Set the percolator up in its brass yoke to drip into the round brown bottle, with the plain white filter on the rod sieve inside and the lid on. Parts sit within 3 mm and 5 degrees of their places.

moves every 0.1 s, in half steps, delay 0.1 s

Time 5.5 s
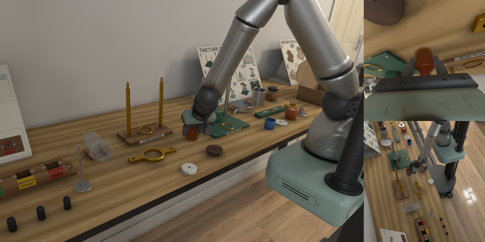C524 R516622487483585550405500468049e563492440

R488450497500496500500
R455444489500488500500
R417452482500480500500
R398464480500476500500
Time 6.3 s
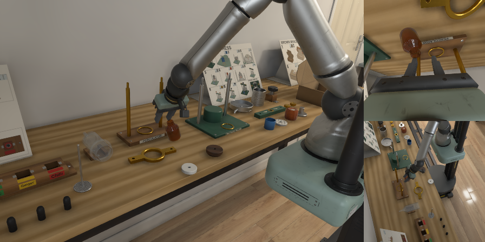C524 R488608483472585545415500447037e564491447

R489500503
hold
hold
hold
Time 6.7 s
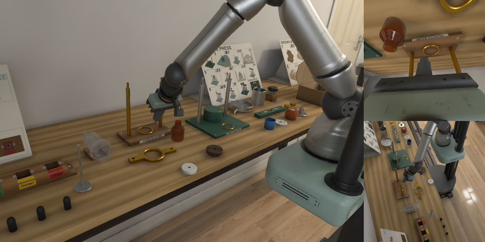C524 R482608484470585543418500443000e562493449

R512478500500502500540
R526458499500504500540
R555454491500508500540
R575466485500510500533
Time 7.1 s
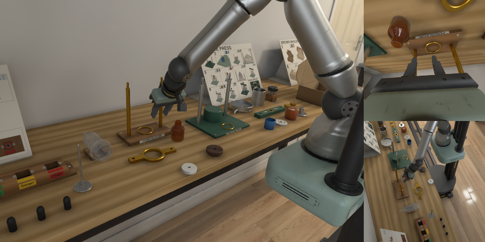C524 R486602484470585544417500445049e566490449

R578490484500510500500
R567514487500508500500
R546524490501506498500
R530520493
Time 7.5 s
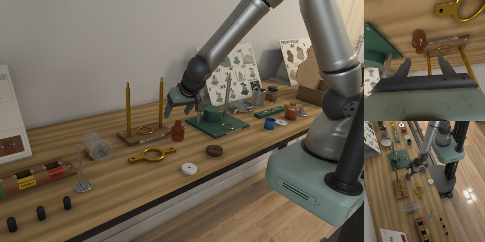C524 R502602481473585546413500450072e576484445

R515514498
R505506499498502499500
hold
R500500500500500500500
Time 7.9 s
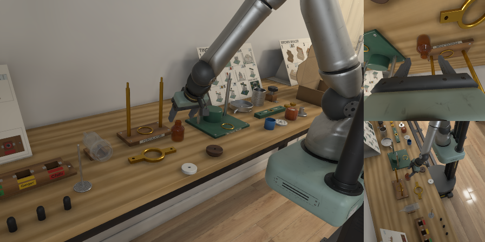C524 R505604480475585546412500452072e576484444

hold
hold
R496526507
R493552512
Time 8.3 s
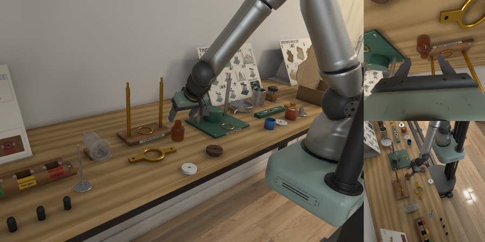C524 R505605480474585546413500451072e576484444

R489564514
R492562514
R493552512
R494540510
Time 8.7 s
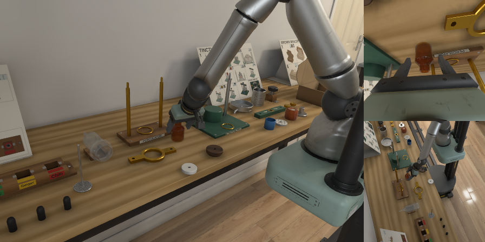C524 R503618483475585546413500451072e565491442

R497522505
R499510502
hold
hold
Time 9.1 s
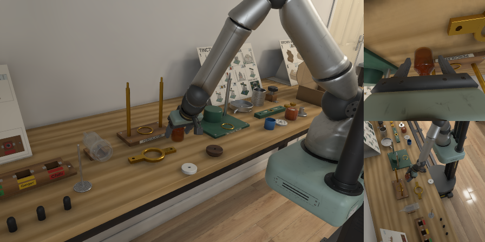C524 R502623484474585546413500451072e560495441

hold
R500500500500500500460
R500500500500500500460
R500500500500500500460
R500500500500500500490
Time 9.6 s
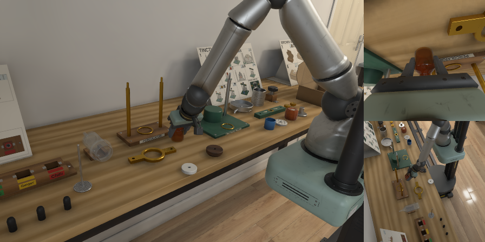C524 R502623484474585546413500451048e560495441

R500500500500500500490
R500500500500500500490
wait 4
R497474501
R489450498500498500500
R459444494500490500500
R425452492500484500500
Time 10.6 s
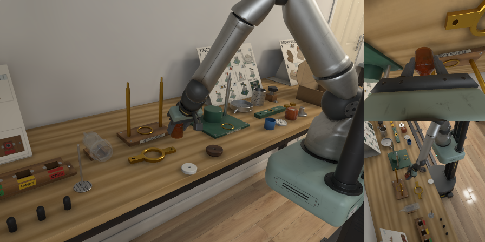C524 R501617484474585546413500451048e564492443

R406466501500482500500
R402480515500484500500
R412494526500488500500
R430502527499492502500
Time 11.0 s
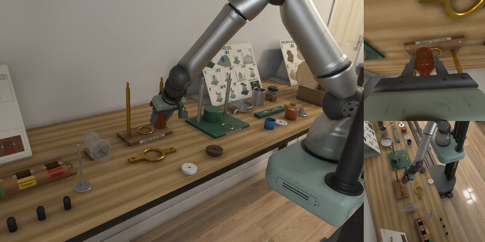C524 R485610484469585543419500442048e562494450

R454512519501494503500
R475520510
R491516504
R497506501
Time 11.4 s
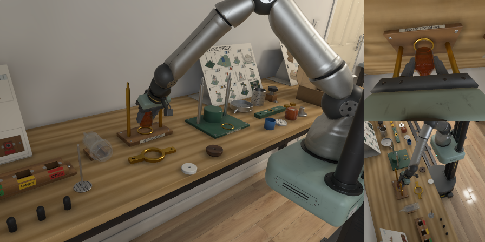C524 R471612489467585541422500437048e556500455

hold
hold
hold
R502510501
R502518501
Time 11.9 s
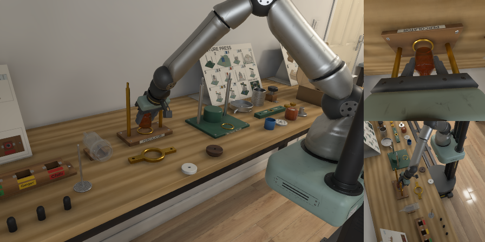C524 R471613489467585541422500437048e555500454

R500520500e491510506
R500516500e493508508
R502514501e493508500
R501512498e494506499
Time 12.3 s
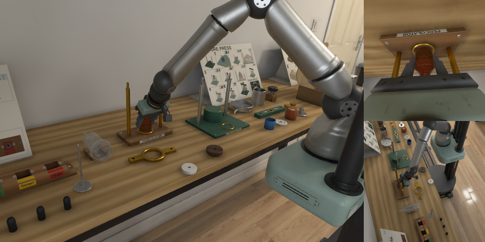C524 R471617490467585541422500437048e553502455

R500508500e494506499
R500504500e497504498
R500502500e498502499
Re498502499
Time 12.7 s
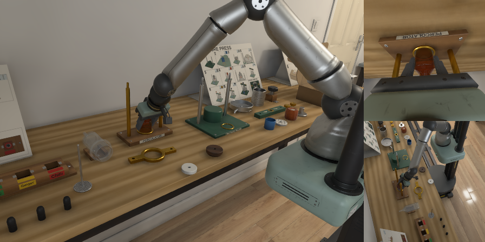C524 R471618490467585541422500437048e552503455

hold
hold
R500502500500500500516
hold
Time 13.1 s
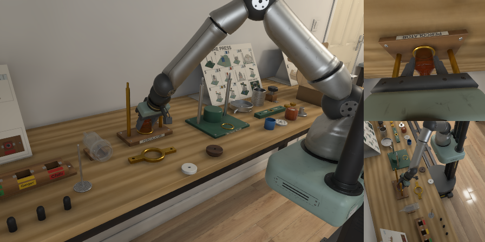C524 R471618490467585541422500437048e552503455

hold
hold
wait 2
R504476493
R508454486498498499538
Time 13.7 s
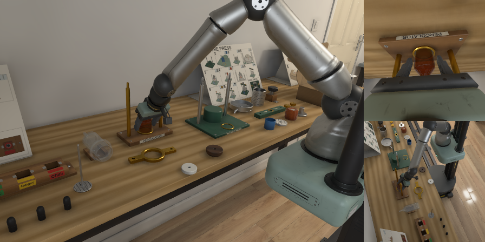C524 R471618489467585541422500437064e552503455

R515446472498492496500
R519456458497484493500
R519476439495474492500
R523500432494468491500
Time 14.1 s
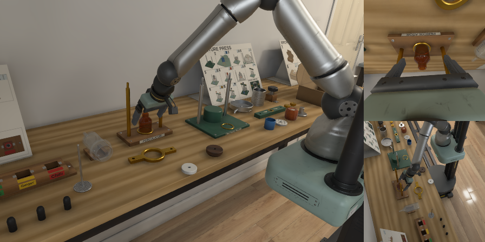C524 R474608482466586537428501431102e560496455

R522512429494466491500
R521512426495464490500
R521512426493466489500
R522512429492466490500
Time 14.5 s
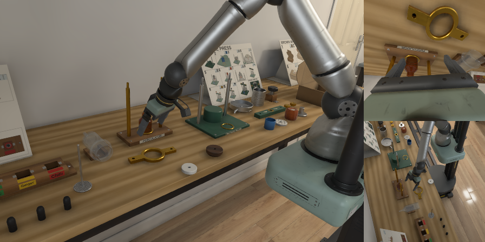C524 R479610466464590524449502414102e564493456

R520510437494470491500
R518508448495476492500
R511506462497482493500
R509504473496486495500
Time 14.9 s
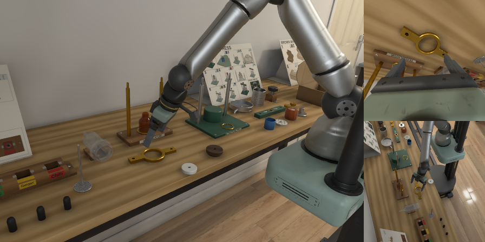C524 R483612453466593513468501405102e565492458

R504504486
R500502496498498499500
R499500497
hold
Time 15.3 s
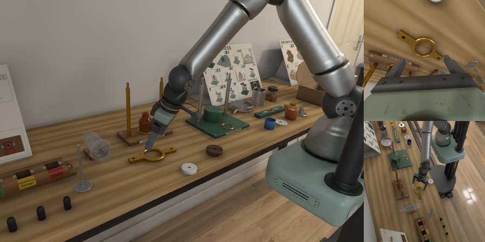C524 R484612450467594509472500404102e565493460

hold
hold
R497522501
R495544501
R492550502
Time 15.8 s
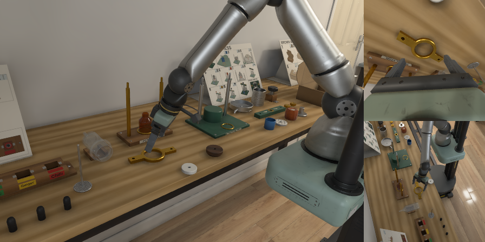C524 R484616450467594509472500404102e564494460

R493546503
R493536503
R495526501
R497514501502500501500e491508499
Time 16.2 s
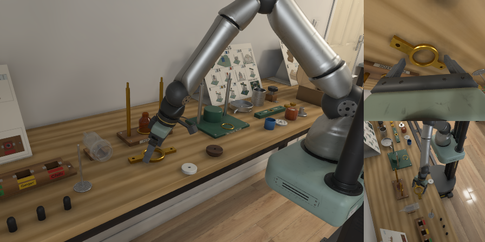C524 R482624451467594509472500404102e557499458

R498506499e496504502
hold
hold
R500500500500500500460
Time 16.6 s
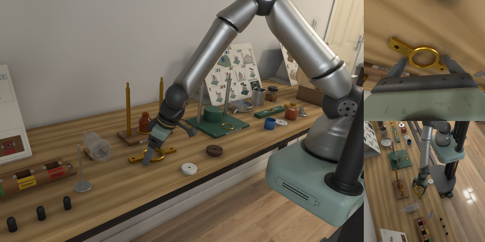C524 R482626451467594510472500404102e556500458

R500500500500500500460
R500500500500500500460
R500500500500500500490
R500500500500500500490
R500500500500500500490
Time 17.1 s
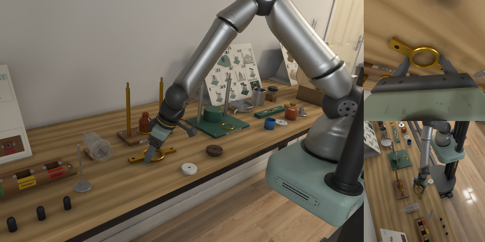C524 R482626451467594510472501404079e556500458

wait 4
R499474502
R499446506
R497422520500498500500
R494410534500496500500
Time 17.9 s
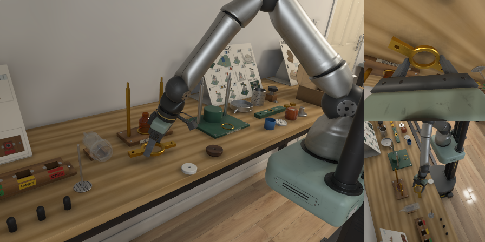C524 R482618452467594510473501404079e559498459

R491402541498494499500
R490400543500494500500
R488402547500496500500
R489402545500496500500
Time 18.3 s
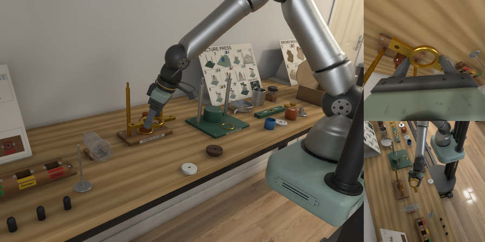C524 R480597461467594509476501403079e571491468

R490402548500494500500
R490402548500494500500
R487406553500494500500
R480414560500494500500e517502527
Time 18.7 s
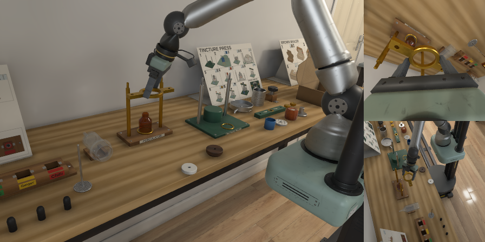C524 R478575471467594507481500402079e580487472

R473438570500494500500e499516537
R468470576500494500500e485526540
R474504554e481526531
R486528527
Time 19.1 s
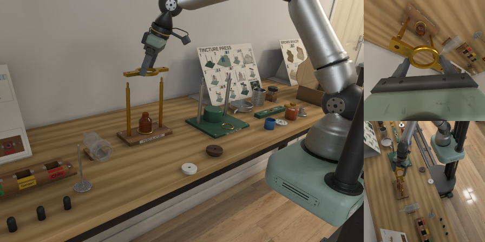C524 R472565487467594505485500401079e581490479

R496524507
R499510502
hold
hold
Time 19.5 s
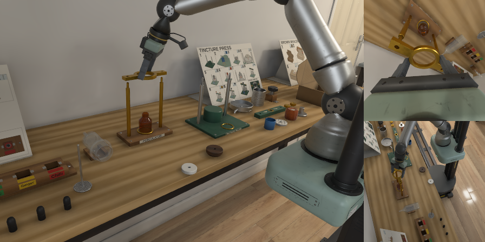C524 R471569488466594505485500401079e579493482

hold
R500506500
R502512501502500501500
R502514501
R500514500
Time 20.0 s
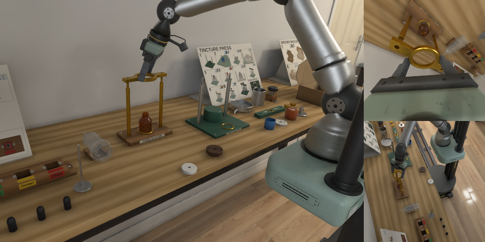C524 R471571489466594506485501401079e578493482

R500518500
R500518500
R500516500
R500516500
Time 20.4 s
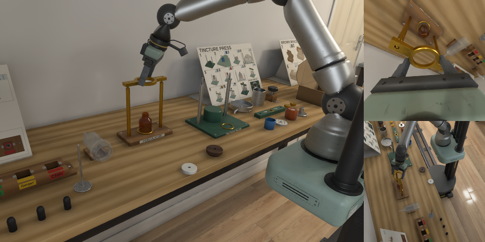C524 R471574489466594506485501401079e578493482

R501512498
hold
R500502500
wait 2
R500502500500500500515
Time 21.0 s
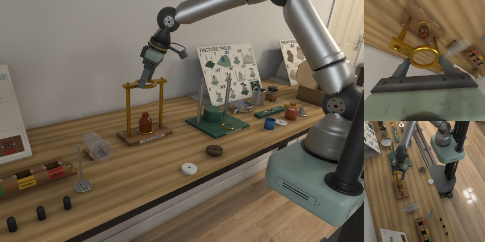C524 R471576489466594506485501401079e577494482

hold
hold
hold
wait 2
R504476498500500500486
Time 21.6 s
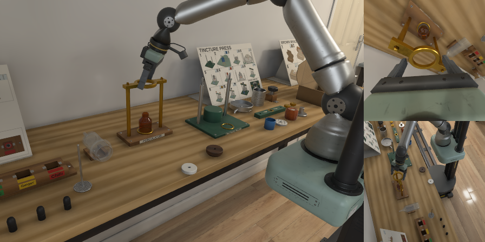C524 R471577489466594506485501401094e577494482

R505452489500502500500
R498446457502510504500
R488456423503520507500
R483474401504528509500
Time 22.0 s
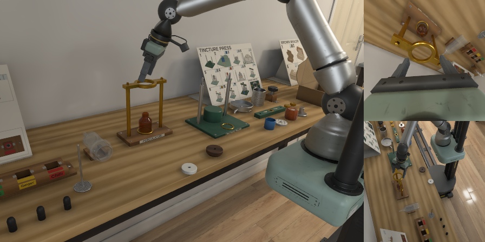C524 R471569485465593508482501402080e579490478

R481494400505532510500
R473520406505532510500
R467546416505532510500e451516447
R462566428505532510500e438528453
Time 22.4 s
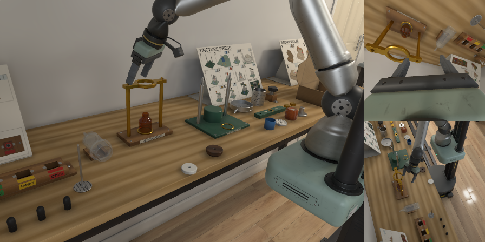C524 R467567463461590519460503408080e575487463

R460574436505530510500
R461580441505528510500
R461584446504528509500
R463578449504526509500
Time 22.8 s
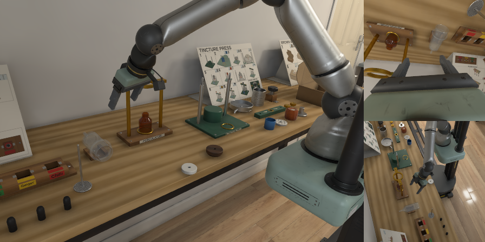C524 R458583449461586532440503420080e560495452

R466570456505524508500
R472560462503520507500
R477550469503516507500
R483536478502512504500
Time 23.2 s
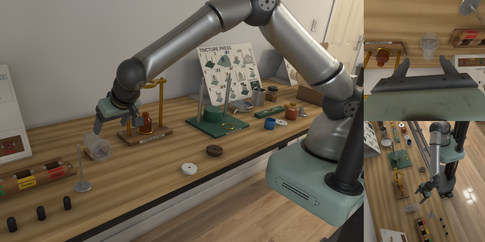C524 R450599439463583542426501432080e548507440

R489524484501508503500
R494512491501504503500
R499506495
hold
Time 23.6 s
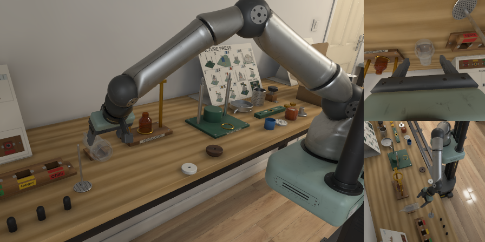C524 R448605435464582545422500437080e543513436

R499500502
hold
hold
R497522505
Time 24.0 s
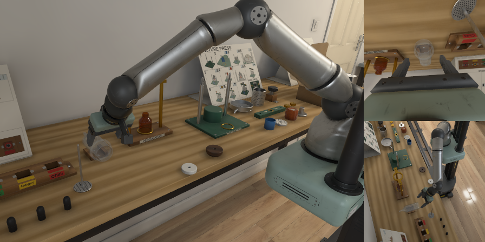C524 R447605435464581545422500437080e543513435

R493544512
R489554514
R490550513
R492542509e484528507
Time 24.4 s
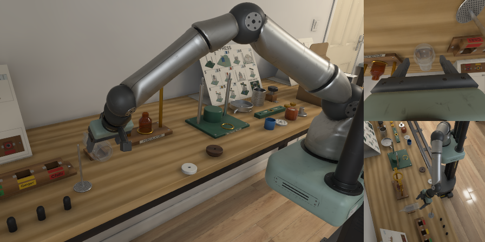C524 R446611436464582545422500437080e540517435

R493530508
R497516505
R499506502
hold
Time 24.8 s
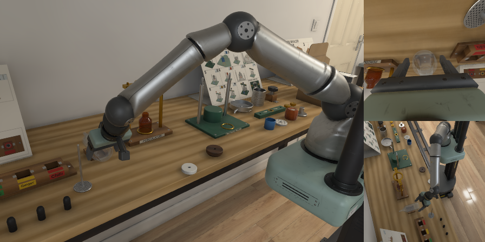C524 R445619439464582545422500437080e538522436

hold
R500500500500500500460
R500500500500500500460
R500500500500500500460
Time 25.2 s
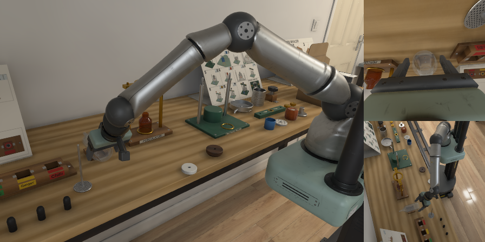C524 R445619439464582545422500437079e538522436

R500500500500500500490
R500500500500500500490
R500500500500500500490
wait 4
R500474500
R500446500498502499500
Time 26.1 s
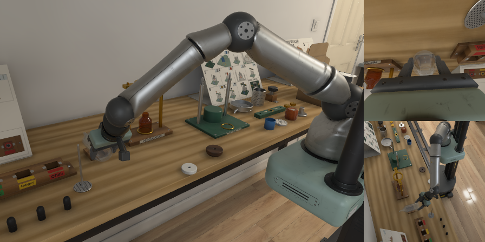C524 R445619439464582545422500437057e538522436

R506422506488506500500
R512410512479512499500
R514400516473516498500
R515398514469518497500
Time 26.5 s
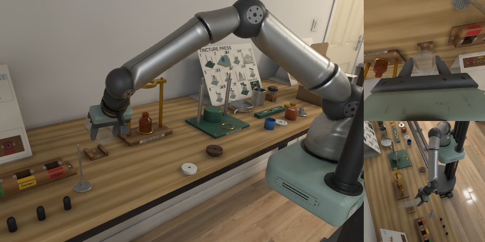C524 R446604440466585540419495441057e543514441

R517398518469518497500
R517396518469518497500e535466550
R516396517466520498500e532472548
R516396517466520498500e529476541
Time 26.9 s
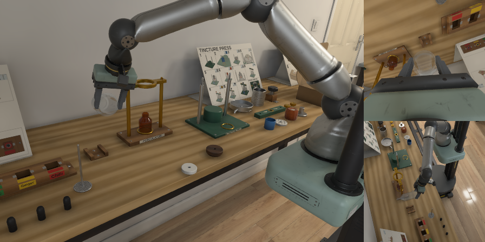C524 R450579444473594520411483457057e551504451

R516394517467518496500
R516396517467518496500
R515400518468520499500
R517404522468520499500
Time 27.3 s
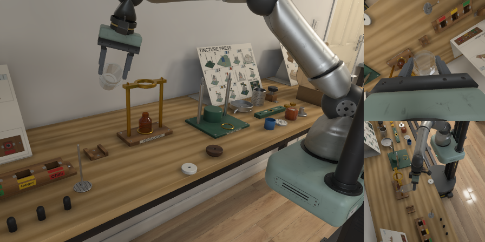C524 R454556447476597499406476476057e557500459

R519414526467518496500
R522426532467518496500
R525438539468518499500
R529448545468518499500
